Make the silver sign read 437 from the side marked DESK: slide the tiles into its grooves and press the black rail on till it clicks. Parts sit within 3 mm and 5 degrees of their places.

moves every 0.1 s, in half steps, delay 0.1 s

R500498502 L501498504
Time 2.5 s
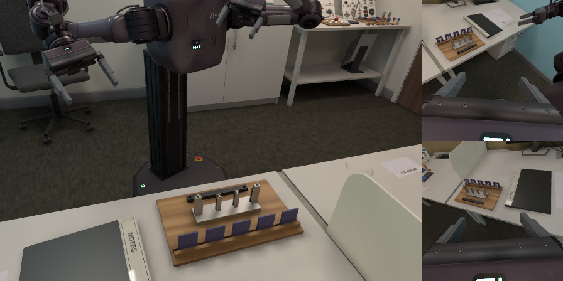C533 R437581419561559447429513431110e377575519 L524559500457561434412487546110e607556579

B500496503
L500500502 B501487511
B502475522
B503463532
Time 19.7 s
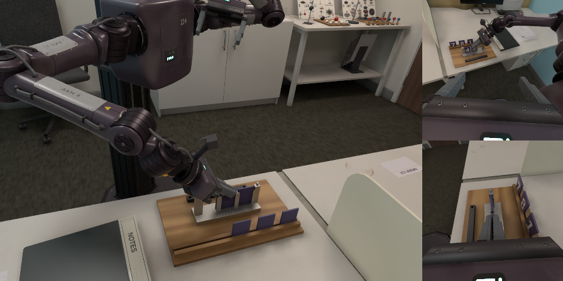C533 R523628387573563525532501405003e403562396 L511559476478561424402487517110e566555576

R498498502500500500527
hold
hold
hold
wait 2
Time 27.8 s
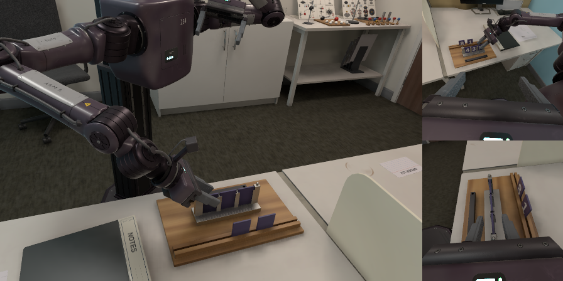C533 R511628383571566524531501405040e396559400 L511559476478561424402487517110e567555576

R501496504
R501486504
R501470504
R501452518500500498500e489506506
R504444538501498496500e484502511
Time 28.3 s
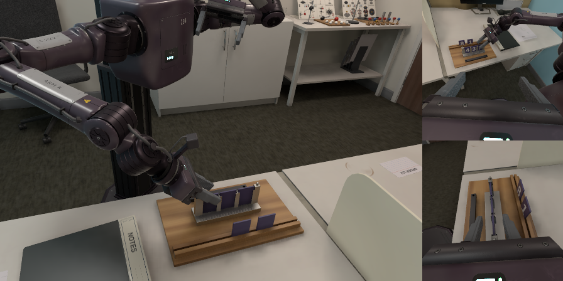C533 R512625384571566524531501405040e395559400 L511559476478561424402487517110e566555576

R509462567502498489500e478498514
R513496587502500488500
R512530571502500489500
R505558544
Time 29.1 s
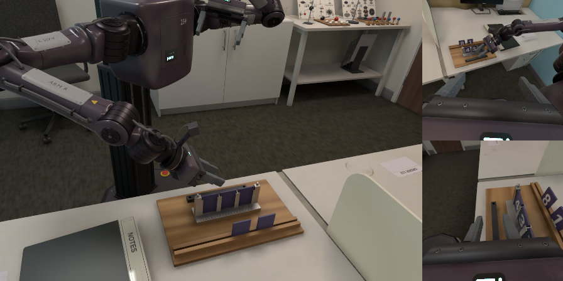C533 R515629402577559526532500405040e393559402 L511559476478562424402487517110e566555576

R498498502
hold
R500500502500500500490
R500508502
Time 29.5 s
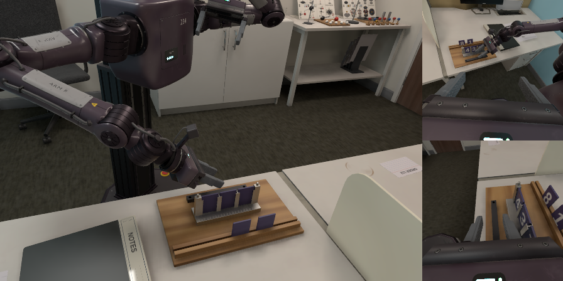C533 R515629402577559526532500405040e393559402 L511559476478561424402487517110e566555576

R503520504
R505534505
R507544505500500502500
R505538503
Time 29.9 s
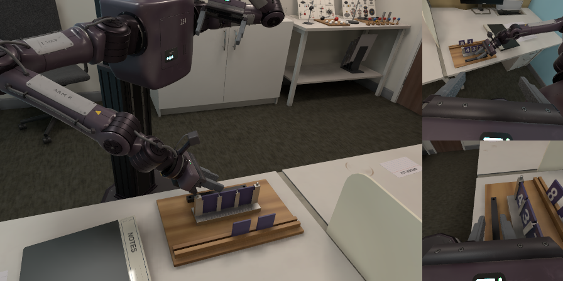C533 R516635402577559526532500405030e395560400 L511559476478561424402487517110e566555576

R503526504
R501512504
hold
hold
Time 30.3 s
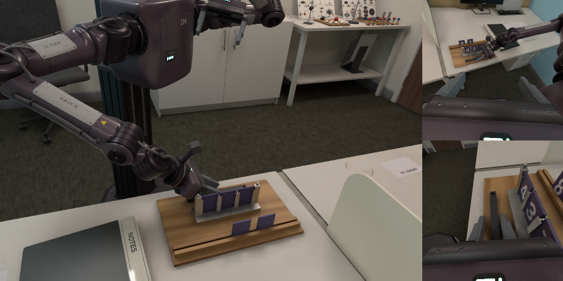C533 R516641403576559526532501405030e398561398 L511559476478561424402487517110e566555576

R500498502498500500470
hold
hold
hold
R498498502
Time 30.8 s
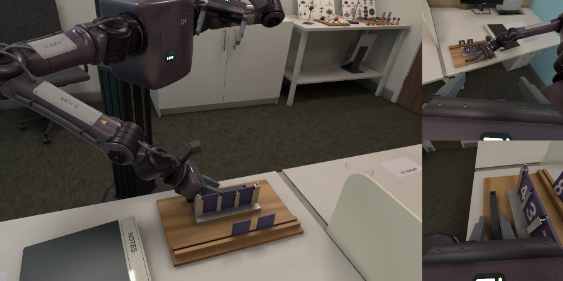C533 R517641403576559526532500405020e398561398 L511559476478561424402487517110e566555576

hold
R498496502
R498488502
R500474502
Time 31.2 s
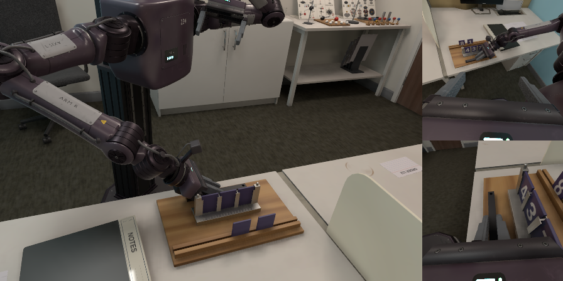C533 R516640403576559526532500405015e398561398 L511559476478561424402487517110e566555576

R500454502
R500436502
R502420498
R503418491
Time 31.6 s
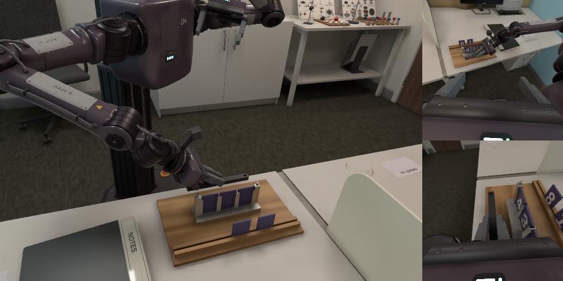C533 R517629403576559526532500405015e395559400 L511559476478561424402487517110e566555576

R509434470
R518458448
R522480438
R521494442
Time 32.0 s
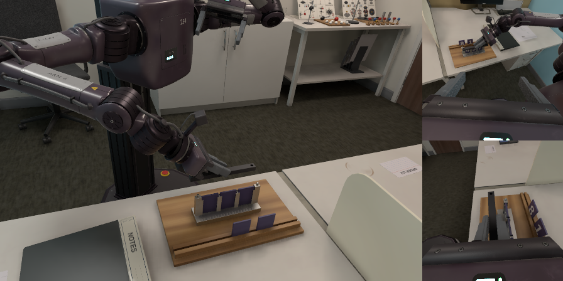C533 R520617392576559526532500405015e396559400 L511559476478561424402487517110e566555576

R512506463500502500500
R506514487
R500510500
R498502502
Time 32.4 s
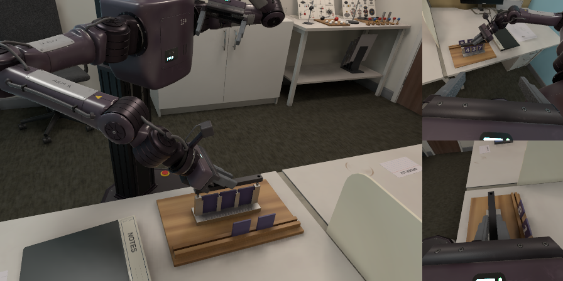C533 R522619387576559526532501405015e399560398 L511559476478561424402487517110e566555576

hold
hold
R500506502
R500512502
R500514502500498498500
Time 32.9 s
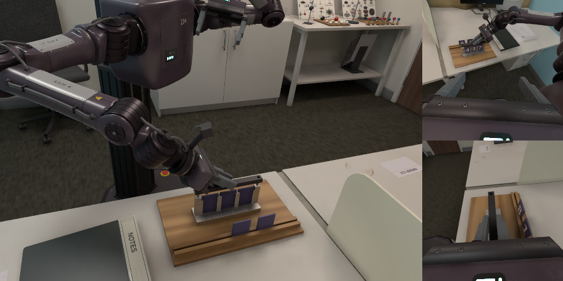C533 R522620387576559526532500405015e399560398 L511559476478561424402487517110e566555576

R500514502
R498514502
R498516502
R498522502
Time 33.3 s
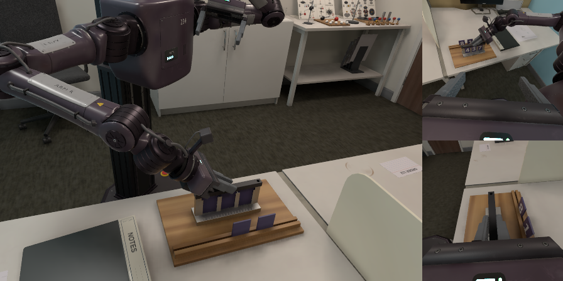C533 R522622387577559526532500405015e400561397 L511559476478561424402487517110e566555576

R498528502
hold
hold
R498516500
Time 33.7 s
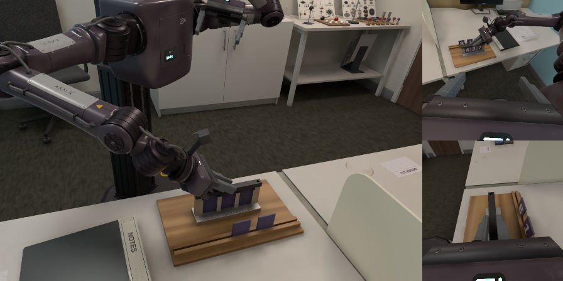C533 R522623387578557526533499405015e400561397 L511559476478561424402487518110e567556576

R498508500
R498498500
R498488502
hold
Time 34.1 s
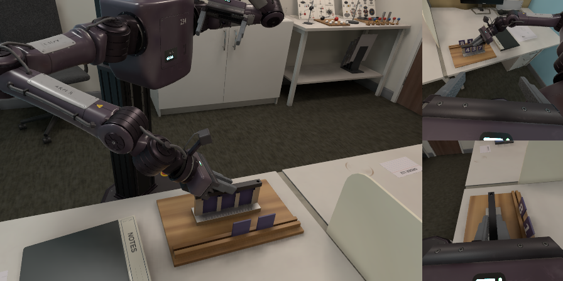C533 R522623387577558527533500405015e400561397 L511559476478561424402487517110e566556576

R498486502
hold
hold
hold
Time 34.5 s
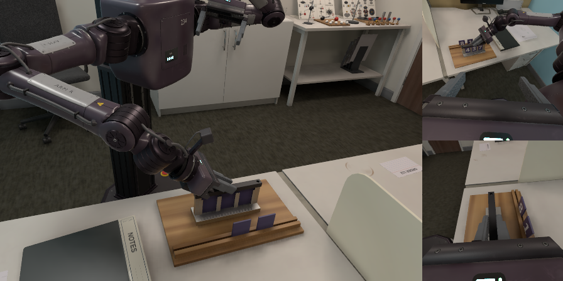C533 R522622387576560526533500405015e400560397 L511559476478562424402487517110e567555576

hold
hold
hold
R498498502
R498504502500500500525
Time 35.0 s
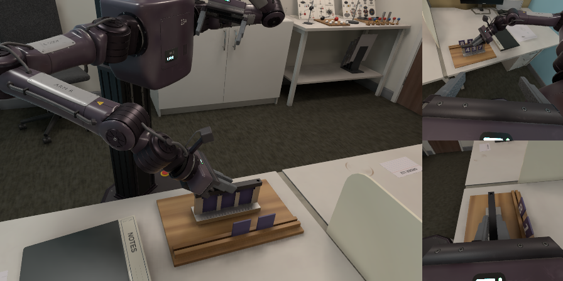C533 R522622387576559526533500405015e400560397 L511559476478561424402487517110e566555576

hold
R498500502
hold
hold
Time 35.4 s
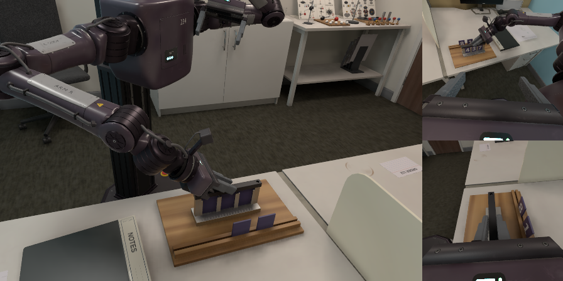C533 R522622386577559526533500405023e400560397 L511559476478561424402487517110e566555576

hold
R498500502
R496490503
R492476501
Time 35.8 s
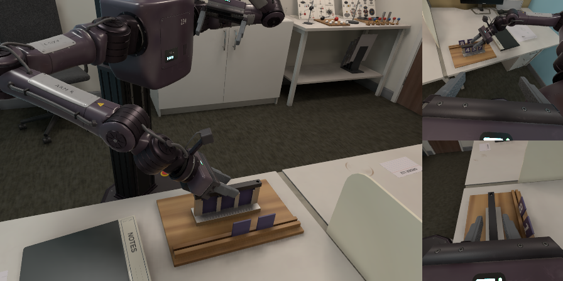C533 R522622387576559526533500405040e400561397 L511559476478561424402487517110e566555576

R481456497
R472438492e476498514
R455432487e467498520
R443432485e460494525
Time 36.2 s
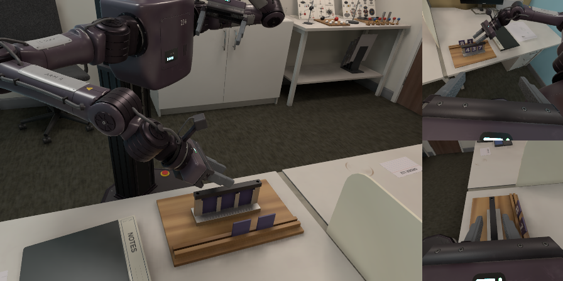C533 R517612385576559526532500405040e396559400 L511559476478561424402487517110e566556576

R440438484e464494524
R445450485500500500500e471500523
R462462488
R477478496
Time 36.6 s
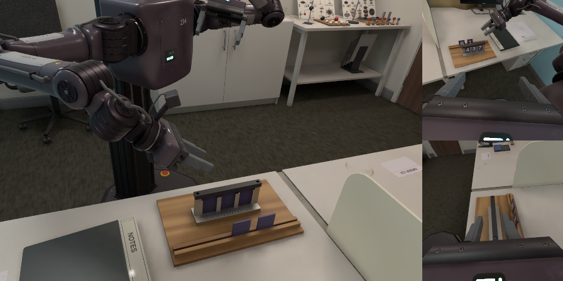C533 R505600381577559526532500405040e388559406 L511559476478561424402487517110e566556576

R490488500
hold
hold
R500498502
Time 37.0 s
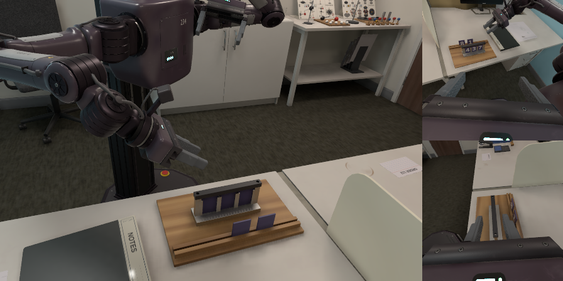C533 R503598380576559526532500405040e386559407 L511559476478561424402487517110e566556576

hold
hold
hold
hold
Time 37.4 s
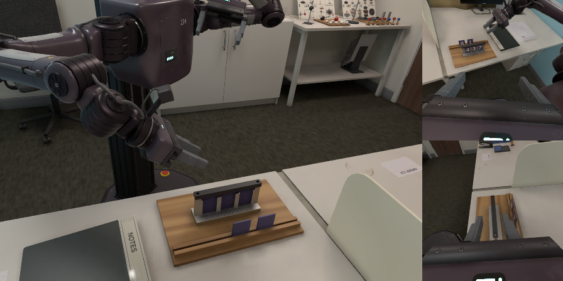C533 R503598380576559526532500405040e386559407 L511559476478561424402487517110e566556576

hold
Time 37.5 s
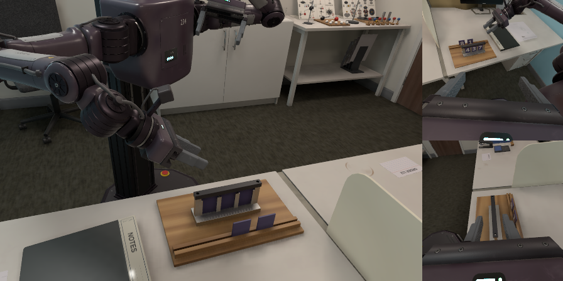C533 R503598380576559526532500405040e386559407 L511559476478561424402487517110e566556576

hold
hold
hold
hold
hold
R498498502
done
